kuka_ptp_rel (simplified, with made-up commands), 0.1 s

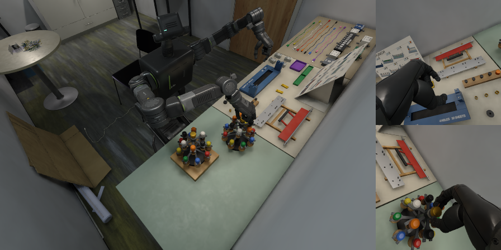R joints 117 22 -92 89 -97 68 -136, 560 5 215, 0 -1 -100, 89 46 -1, 23, tips 15 28 124, 24 65 126, 6 67 125, -10 41 65, -22 39 59. L joints 126 89 -79 115 94 -89 40, 400 398 279, 3 -20 -98, -99 -15 0, 21, tips 15 -22 124, 15 -72 126, 6 -43 74, -10 -40 66, -21 -39 59. Torso joints 202. Base. Camera 788 -553 913, -46 40 -80, 71 70 -6

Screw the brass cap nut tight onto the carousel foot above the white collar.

R: PTP_REL {A1 1.74, A2 -0.91, A3 -1.90, A4 1.28, A5 -3.51, A6 1.69, A7 10.37}
R: GRIP(6.8)
R: SET_thumb({thumb_x 0.9, thumb_y 4.4, thumb_z -0.9})
R: SET_index({index_x 0.3, index_y -1.5, index_z -0.7})
R: SET_middle({middle_x 0.3, middle_y -1.4, middle_z -0.7})
R: SET_ring({ring_x 0.1, ring_y -0.1, ring_z -3.2})
R: SET_little({little_x -0.1, little_y 0.3, little_z -2.4})
L: PTP_REL {A1 0.00, A2 0.06, A3 0.01, A4 0.00, A5 0.02, A6 0.01, A7 -0.05}
L: GRIP(20.4)
